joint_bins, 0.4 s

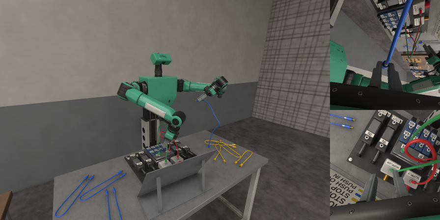R joints 100 33 -120 71 -65 95 -7, 632 -300 230, -43 -11 -90, -58 79 18, 32. L joints 87 40 -71 95 -46 82 -61, 534 73 449, -39 -67 -63, 86 -50 0, 13. Torso joints 790. Base. Camera 1347 -788 706, -79 53 -29, 56 83 1

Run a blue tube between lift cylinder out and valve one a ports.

125 107 128 123 112 127 108 75 128 128 128 128 128 128 128 0 128 128 128 128
